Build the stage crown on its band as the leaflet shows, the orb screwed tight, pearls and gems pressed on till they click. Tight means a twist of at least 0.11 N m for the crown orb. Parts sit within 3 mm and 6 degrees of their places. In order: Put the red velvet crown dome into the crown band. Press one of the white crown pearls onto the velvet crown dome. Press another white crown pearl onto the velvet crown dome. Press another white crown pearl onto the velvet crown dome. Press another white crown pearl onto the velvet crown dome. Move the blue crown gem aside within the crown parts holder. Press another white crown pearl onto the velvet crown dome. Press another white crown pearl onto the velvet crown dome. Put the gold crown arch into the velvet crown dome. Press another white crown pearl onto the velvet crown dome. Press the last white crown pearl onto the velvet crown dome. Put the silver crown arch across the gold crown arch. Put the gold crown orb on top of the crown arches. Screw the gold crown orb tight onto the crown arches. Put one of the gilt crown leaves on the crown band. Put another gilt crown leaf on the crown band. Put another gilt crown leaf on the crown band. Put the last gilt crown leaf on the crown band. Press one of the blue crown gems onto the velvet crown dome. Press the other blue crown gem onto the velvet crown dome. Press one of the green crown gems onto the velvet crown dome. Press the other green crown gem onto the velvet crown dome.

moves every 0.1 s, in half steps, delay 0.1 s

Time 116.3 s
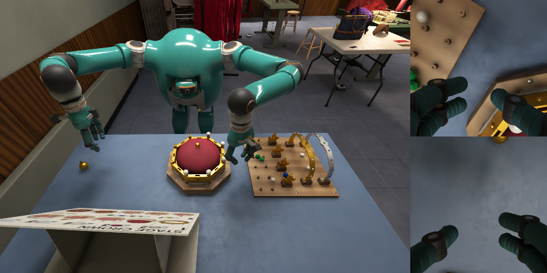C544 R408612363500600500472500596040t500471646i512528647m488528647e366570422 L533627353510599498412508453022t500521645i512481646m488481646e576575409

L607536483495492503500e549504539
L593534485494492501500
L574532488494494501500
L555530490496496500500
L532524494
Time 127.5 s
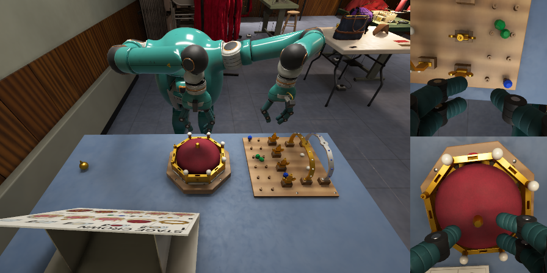C544 R495605372500600500600500494034t500474646i512525647m488525647e431560408 L566612390500600499400500498022t500520645i512481647m488481646e607561453

hold
hold
hold
B500501500
B500504500
B500508501
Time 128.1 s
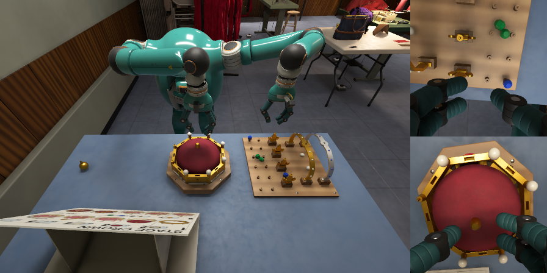C544 R496606372500600500600500493034t500474646i512525647m488525647e432561408 L566612390500600499400500497022t500520645i512481647m488481646e607561453

R502500499 B500512502
B500516502
B500519502
B501522502
B501524503
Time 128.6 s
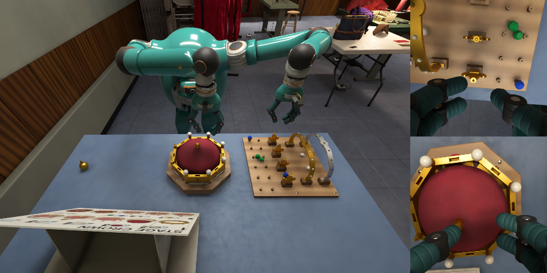C544 R503606371500600500600500493034t500474646i512525647m488525647e440561407 L574612390500600499400500497022t500520645i512481647m488481646e615561453

B500527503
B500530503
B500532503
B500534504
B500536504
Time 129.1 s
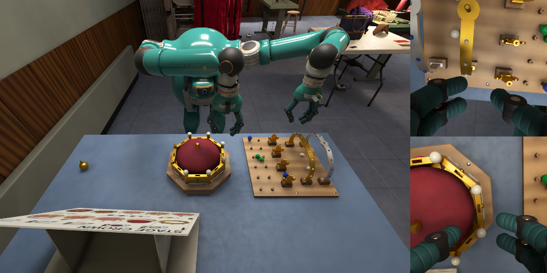C544 R520606370500600500600500495034t500474646i512525647m488525647e456561406 L590612390500600499400500496022t500520645i512481647m488481646e630561454

B501537504
B501537504
B500538504
B500539504
B500539504
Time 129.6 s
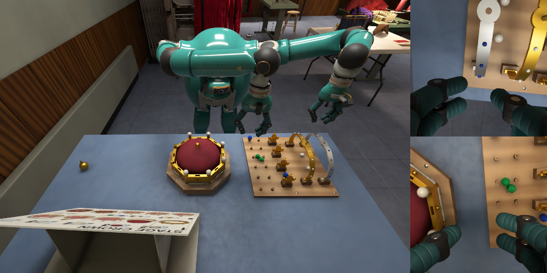C544 R542606369500600500600500496034t500474646i512525647m488525647e478561404 L612612390500600499400500494022t500520645i512481647m488481646e651561455

B501538505
B501537505
B500536504
B500535503
B500533503
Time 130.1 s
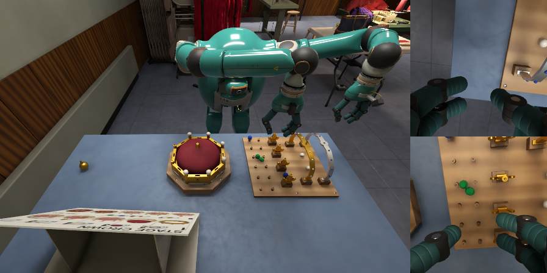C544 R565606369500600500600500498034t500474646i512525647m488525647e500561402 L635612391500600499400500493022t500520645i512481647m488481646e673561456

B500531504
B501529504
B501526503
B500523502
B500520502
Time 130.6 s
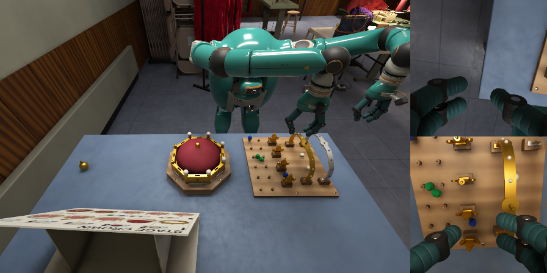C544 R584606369500600500600500499034t500474646i512525647m488525647e518561401 L653612392500600499400500491022t500520645i512481647m488481646e690561457

B500517502
B500514502
B500510501
B500507500
hold
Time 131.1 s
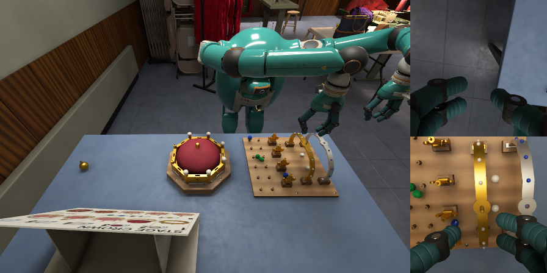C544 R593606369500600500600500500034t500474646i512525647m488525647e527561401 L662612393500600499400500491022t500520645i512481647m488481646e699561458

hold
hold
R498506501
R501514502
R499530503
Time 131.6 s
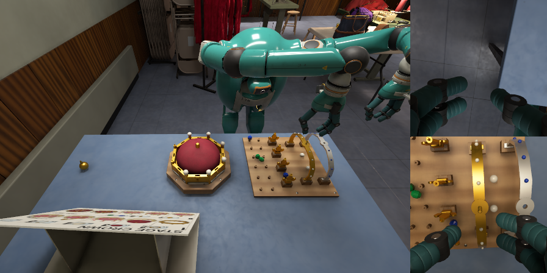C544 R594607369500600500600500500034t500474646i512525647m488525647e527561401 L663612393500600499400500491022t500520645i512481647m488481646e700561458

R498542505
R497540504
R501526502
R501514502
hold
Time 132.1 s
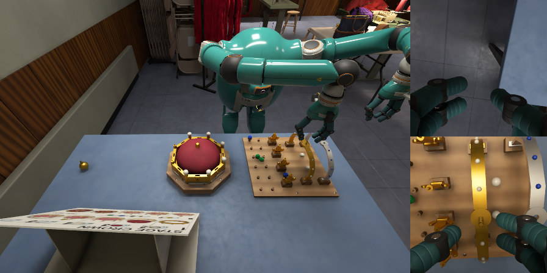C544 R593615370500600500600500499034t500474646i512525647m488525647e526566399 L663612393500600499400500491022t500520645i512481647m488481646e700561458

hold
hold
R502516499
R502534499
R500538500
